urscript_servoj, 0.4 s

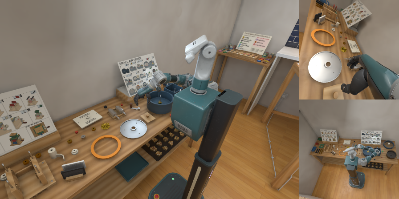R joints 67 39 -64 131 61 -79 35, 414 25 178, 2 1 -100, 64 77 2, 59, tips 15 10 124, 24 83 125, 7 84 125, -10 40 66, -21 39 60. Torso joints 684. Base. Camera -238 648 815, 57 -61 -55, -70 -71 5
servoj([1.1762, 0.6794, -1.1200, 2.2910, 1.0655, -1.3763, 0.6071])
rq_move(99)
set_thumb([0.015, 0.010, 0.124])
set_index([0.024, 0.083, 0.125])
set_middle([0.007, 0.084, 0.125])
set_ring([-0.010, 0.040, 0.066])
set_little([-0.021, 0.039, 0.060])
set_torso([0.684])
set_base([0.000, 0.000, 0.0000])

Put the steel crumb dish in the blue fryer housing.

servoj([1.1659, 0.4198, -1.2651, 2.1856, 0.8690, -1.4087, 0.7510])
rq_move(100)
set_little([-0.021, 0.039, 0.059])
set_torso([0.683])
set_base([0.000, 0.000, 0.0001])
